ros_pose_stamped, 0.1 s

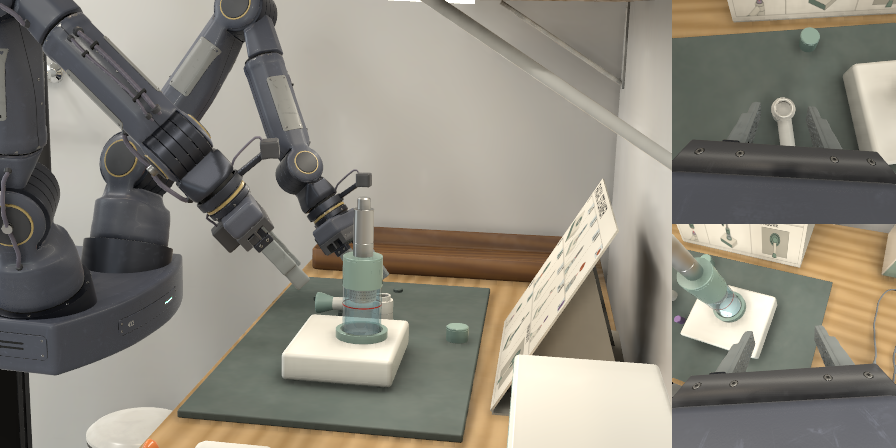R 494 -234 998, 60 29 -74, 43 -90 0, 74. L 513 160 890, 63 -8 -78, -13 -99 0, 57. Base. Camera 896 -1514 1343, -25 94 -21, 96 26 1
right_pose: {position: {x: 0.4938, y: -0.2339, z: 0.9978}, orientation: {x: -0.911, y: -0.204, z: -0.349, w: 0.080}}
right_gripper: {position: 0.0744}
left_pose: {position: {x: 0.5131, y: 0.1601, z: 0.8899}, orientation: {x: 0.940, y: -0.059, z: 0.334, w: 0.021}}
left_gripper: {position: 0.0566}
base: {forward: 0.0000, left: 0.0000, turn_left: 0.000}

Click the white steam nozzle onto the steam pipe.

right_pose: {position: {x: 0.4937, y: -0.2341, z: 0.9977}, orientation: {x: -0.911, y: -0.204, z: -0.349, w: 0.080}}
left_pose: {position: {x: 0.5130, y: 0.1600, z: 0.8902}, orientation: {x: 0.941, y: -0.059, z: 0.333, w: 0.021}}
base: {forward: 0.0000, left: 0.0002, turn_left: 0.000}
